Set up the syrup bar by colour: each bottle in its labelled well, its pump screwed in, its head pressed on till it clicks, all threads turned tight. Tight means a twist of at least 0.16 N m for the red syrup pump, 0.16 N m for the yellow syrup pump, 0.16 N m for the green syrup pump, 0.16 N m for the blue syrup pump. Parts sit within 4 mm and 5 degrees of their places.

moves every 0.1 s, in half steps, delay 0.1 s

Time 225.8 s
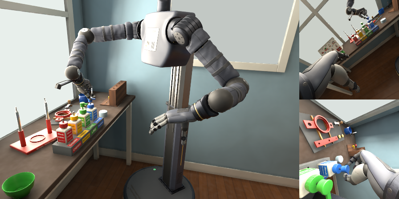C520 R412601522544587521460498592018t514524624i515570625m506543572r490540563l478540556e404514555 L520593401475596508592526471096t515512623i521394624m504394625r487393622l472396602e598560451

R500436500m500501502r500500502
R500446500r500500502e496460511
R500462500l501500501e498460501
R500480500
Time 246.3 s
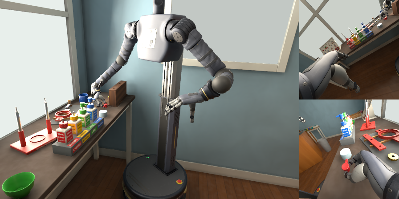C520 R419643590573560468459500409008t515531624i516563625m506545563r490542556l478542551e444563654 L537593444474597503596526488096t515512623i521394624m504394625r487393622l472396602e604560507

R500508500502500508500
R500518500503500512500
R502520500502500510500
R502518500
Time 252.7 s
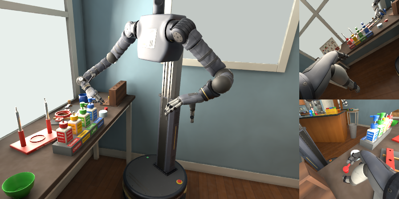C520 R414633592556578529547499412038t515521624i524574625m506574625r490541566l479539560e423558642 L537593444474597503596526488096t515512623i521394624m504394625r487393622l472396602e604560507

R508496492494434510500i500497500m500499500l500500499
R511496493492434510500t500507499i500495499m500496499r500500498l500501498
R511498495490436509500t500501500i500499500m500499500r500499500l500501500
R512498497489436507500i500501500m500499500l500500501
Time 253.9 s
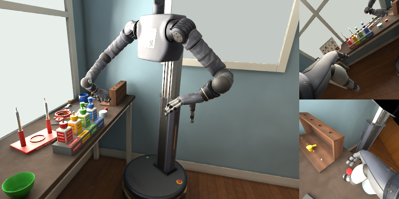C520 R417633590486592538594500535034t515522624i524571625m506572625r490540566l479539560e413556628 L537593444474596503596526488096t515512623i521394624m504394625r487393622l472396602e604560507

R507498502490436492500
R507498502490434492500
R504498501492434492500
R504498501493436489500
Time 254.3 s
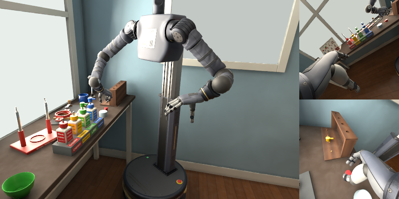C520 R418632590476595521566500575034t515522624i524571625m506572625r490540566l479539560e411554628 L537593444474596503596526488096t515512623i521394624m504394625r487393622l472396602e604560507

R504498501493436489500
R504498501495434489500
R504500501497434488500
R502500501499436488500
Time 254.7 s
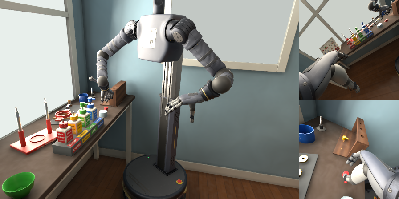C520 R419632589478597505522500598034t515522624i524571625m506572625r490540566l479539560e410552629 L537593444474596503596526488096t515512623i521394624m504394625r487393622l472396602e604560507

R500498500499436488500
R500500500501434487500
R500500500503434487500
R502500500505436488500
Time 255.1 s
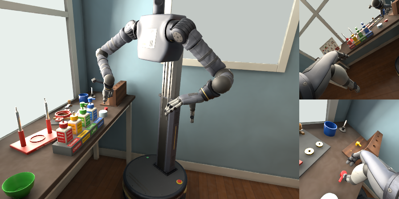C520 R420632589487599497473500596034t515522624i524571625m506572625r490540566l479539560e408549630 L537593444474596503596526488096t515512623i521394624m504394625r487393622l472396602e604560507

R501500498505436488500
R500500498506434490500
R500500498506438492500
R502504500508446492500
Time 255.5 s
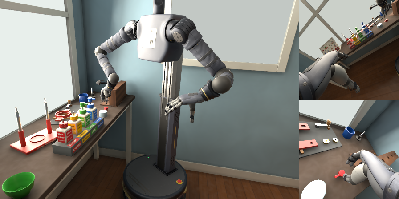C520 R420632589498600498427500568034t515522624i524571625m506572625r490540566l479539560e406545631 L537593444474596503596526488096t515512623i521394624m504394625r487393622l472396602e604560507

R504518499505466495500
R505530497
R505522497500498500500
hold
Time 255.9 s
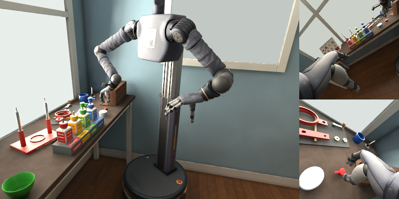C520 R421636588500600500417500556034t515522624i524571625m506572625r490540566l479539560e406546630 L537593444474596503596526488096t515512623i521394624m504394625r487393622l472396602e604560507

hold
hold
R502516500
R502532500
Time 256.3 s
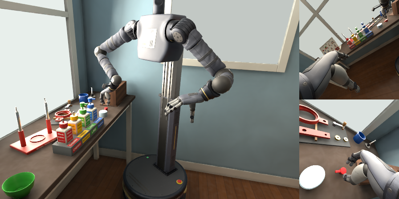C520 R421638588500600500417500556034t515522624i524571625m506572625r490540566l479539560e406547629 L537593444474596503596526488096t515512623i521394624m504394625r487393622l472396602e604560507

R502538500
R500534500
R500520500
hold
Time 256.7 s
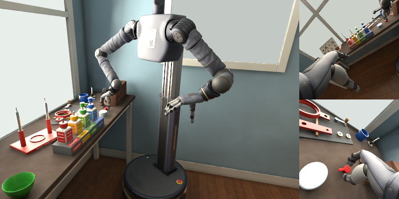C520 R422645588500600500418500557034t515522624i524571625m506572625r490540566l479539560e408550627 L537593444474596503596526488096t515512623i521394624m504394625r487393622l472396602e604560507

R500500500
hold
Rt500505500i500496500m500496500
Rt500512500i500488500m500489500
Rm500489500
Rt500507498i500497499m500497499r500500499l500500499
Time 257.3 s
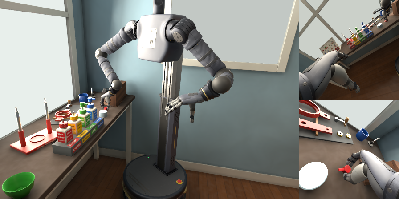C520 R422645588500600500418500557022t515529625i524565626m506565625r490540566l479539560e408550627 L537593444474596503596526488096t515512623i521394624m504394625r487393622l472396602e604560507

Rt502518493i499494497m500494496r500500497l501500497
Rt503529488i498489495m500489494
R500498500t503529488i498486495m499487494r500500497
R500482500t503527489i497484495m499486494r500500497l501500497
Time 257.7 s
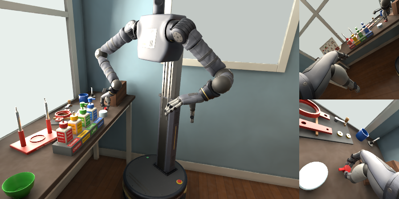C520 R422645588500600500417500557018t515532623i524565625m506565625r491540563l479539557e408550627 L537593444474596503596526488096t515512623i521394624m504394625r487393622l472396602e604560507

R500464500m499485494
R498456500r500500497
R500460500t503527489m500486494r499500497l500500498
R500474500
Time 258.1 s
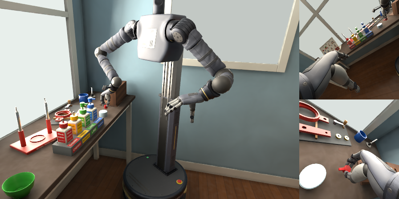C520 R421637588500600500417500556018t515532624i524564625m505564625r491540560l480539555e406546630 L537593444474596503596526488096t515512623i521394624m504394625r487393622l472396602e604560507

Rr500501497l500500498
hold
hold
Rr499501499l500501499
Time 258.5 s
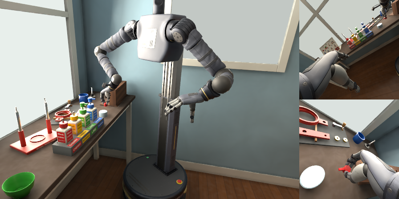C520 R421635588500600500418500557018t515532624i524564625m506564625r490541557l479539552e406546630 L537593444474596503596526488096t515512623i521394624m504394625r487393622l472396602e604560507

R500498500
R499480494500498500500
R496460483500494500500r500501499l500501499e486480493
R492440457500484500500e472468468
R487426429500476500500e459458442
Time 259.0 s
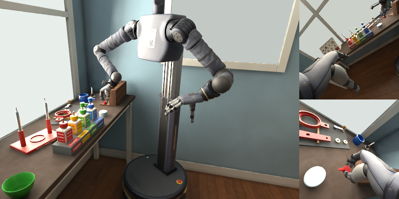C520 R421627584500600500414500552018t515532624i524564625m506564625r490542556l478541551e403542627 L537593444474596503596526488096t515512623i521394624m504394625r487393622l472396602e604560507

R485420411500470500500e461458433
R485420405500466500500e464450426
R484422401500464500500e468448427
R482424399500464500500
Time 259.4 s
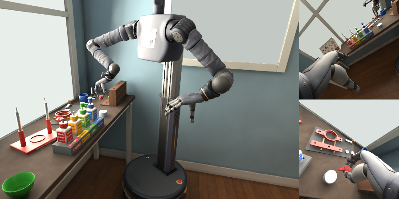C520 R417610563500600500404500529018t515532624i524564625m506564625r490542556l478541551e394531612 L537593444474596503596526488096t515512623i521394624m504394625r487393622l472396602e604560507

R483430397500464500500
R482436393500464500500
R479442388500466500500
R481448385500466500500
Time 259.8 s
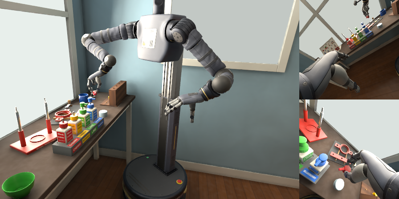C520 R413596540500600500400500503018t515532624i524564625m506564625r490542556l478541551e392522599 L537593444474597503596526488096t515512623i521394624m504394625r487393622l472396602e604560507

R481454385500466500500
R480458383500466500500
R480464381498468500500
R479470380498468500500
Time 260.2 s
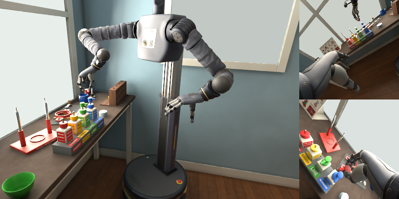C520 R409587515500600501402500478018t515532624i524564625m506564625r490542556l478541551e392515585 L537593444474597503596526488096t515512623i521394624m504394625r487393622l472396602e604560507

R479478378500466500500
R478486376500464500500
R478496376498462500500
R479506378498462500500
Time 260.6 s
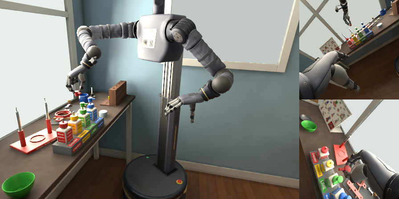C520 R404583488500600502412501453018t515532624i524564625m506564625r490542556l478541551e397512571 L537593444474597503596526488096t515512623i521394624m504394625r487393622l472396602e604560507

R479520380498464500500
R481534385498468499500e544534434
R484548407498474500500e546548444
R488558435498478500500e541544457
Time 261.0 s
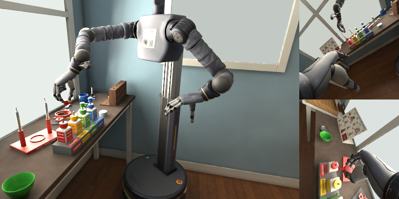C520 R400589464500600502426501433018t515532624i524564625m506564625r490542556l478541551e406518557 L537593444474597503596526488096t515512623i521394624m504394625r487393622l472396602e604560507

R492556467
R495548489
R498530499498500500500
hold
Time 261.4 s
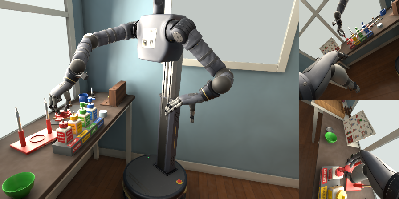C520 R399599459500600501429501429018t515532624i524564625m506564625r490542556l478541551e411524552 L537593444474596503596526488096t515512623i521394624m504394625r487393622l472396602e604560507

R500502502
hold
Rt502527489r500501500l500501500
hold
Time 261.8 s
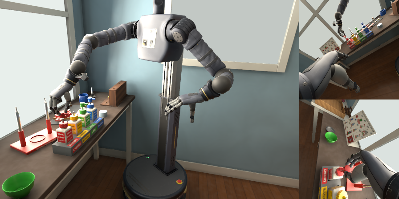C520 R399599459500600501430500429018t515532624i524564625m506564625r490543556l478541551e411524553 L537593444474596503596526488096t515512623i521394624m504394625r487393622l472396602e604560507

hold
hold
R500504500500498500500
R500508500
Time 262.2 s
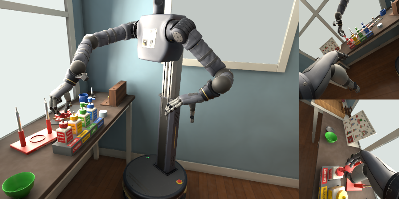C520 R399599459500600501430500429018t515532624i524564625m506564625r490543556l478542551e411524553 L537593444474596503596526488096t515512623i521394624m504394625r487393622l472396602e604560507

R500512500
R502514501
R502514501
R500512500
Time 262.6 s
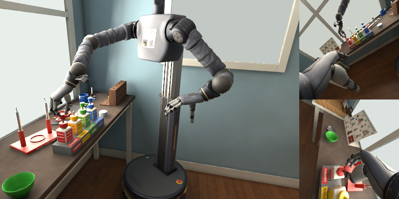C520 R400602459500600500430500428018t515532624i524564625m506564625r490543556l478542551e411525552 L537593444474596503596526488096t515512623i521394624m504394625r487393622l472396602e604560507

hold
R499508502502500500500
hold
hold
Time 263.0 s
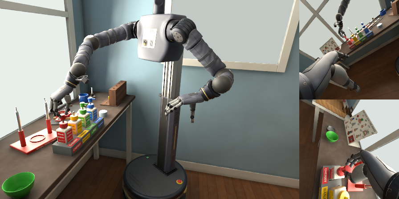C520 R400602459500600501430500428018t515532624i524564625m506564624r490543556l478542551e412525552 L537593444474596503596526488096t515512623i521394624m504394625r487393622l472396602e604560507

R499514502
R499520502
hold
hold
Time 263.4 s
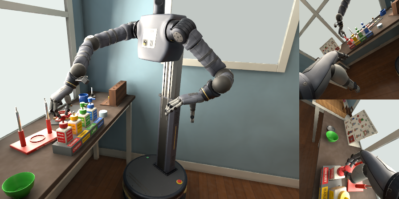C520 R400602459500600500430500428018t515531624i524564625m506564624r490543556l478542551e412526552 L537593444474596503596526488096t515512623i521394624m504394625r487393622l472396602e604560507

hold
R497522503t502528488i498484494
R497530503t502529488
R497536503502500500500
R495540503t504531487i497486495
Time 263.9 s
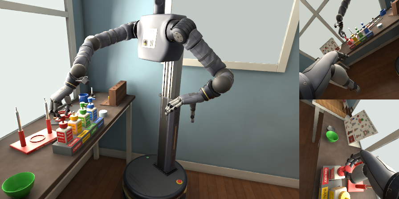C520 R400603458499600500430500428018t514531624i524563625m506564624r490543556l478542551e413527551 L537593444474596503596526488096t515512623i521394624m504394625r487393622l472396602e604560507

hold
hold
R497516505t504525491i498489496m500490496
R499502504t501509498i500496499m500496499
